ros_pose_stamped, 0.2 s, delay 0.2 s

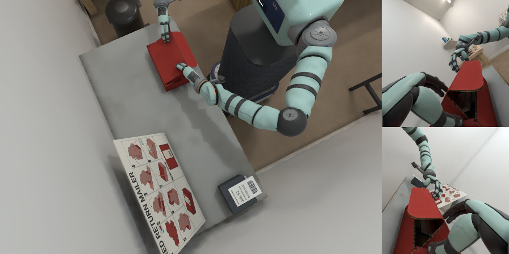R 502 -141 900, 13 53 -84, 42 73 53, 50, tips 13 8 104, 17 72 105, 4 71 105. L 508 42 900, 11 -55 -83, -39 74 -54, 50, tips 13 -8 105, 18 -72 105, 3 -70 105. Base. Camera 660 413 1772, -8 -16 -98, -90 44 0
right_pose: {position: {x: 0.5020, y: -0.1406, z: 0.9001}, orientation: {x: 0.227, y: 0.931, z: 0.287, w: 0.002}}
right_gripper: {position: 0.0503}
right_thumb: {thumb_x: 0.0132, thumb_y: 0.0083, thumb_z: 0.1041}
right_index: {index_x: 0.0175, index_y: 0.0716, index_z: 0.1050}
right_middle: {middle_x: 0.0039, middle_y: 0.0709, middle_z: 0.1048}
left_pose: {position: {x: 0.5077, y: 0.0420, z: 0.9000}, orientation: {x: 0.207, y: -0.934, z: 0.293, w: 0.007}}
left_gripper: {position: 0.0503}
left_thumb: {thumb_x: 0.0129, thumb_y: -0.0080, thumb_z: 0.1049}
left_index: {index_x: 0.0180, index_y: -0.0716, index_z: 0.1054}
left_middle: {middle_x: 0.0033, middle_y: -0.0701, middle_z: 0.1050}
base: {forward: 0.0000, left: 0.0000, turn_left: 0.000}

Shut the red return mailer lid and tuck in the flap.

right_pose: {position: {x: 0.5207, y: -0.1449, z: 0.9236}, orientation: {x: 0.228, y: 0.930, z: 0.287, w: 0.003}}
right_gripper: {position: 0.0599}
right_thumb: {thumb_x: 0.0122, thumb_y: 0.0038, thumb_z: 0.1051}
right_index: {index_x: 0.0180, index_y: 0.0749, index_z: 0.1056}
right_middle: {middle_x: 0.0039, middle_y: 0.0754, middle_z: 0.1058}
left_pose: {position: {x: 0.5269, y: 0.0440, z: 0.9232}, orientation: {x: 0.206, y: -0.934, z: 0.291, w: 0.007}}
left_gripper: {position: 0.0731}
left_thumb: {thumb_x: 0.0129, thumb_y: 0.0025, thumb_z: 0.1044}
left_index: {index_x: 0.0179, index_y: -0.0834, index_z: 0.1045}
left_middle: {middle_x: 0.0033, middle_y: -0.0812, middle_z: 0.1050}
base: {forward: 0.0000, left: -0.0001, turn_left: 0.000}
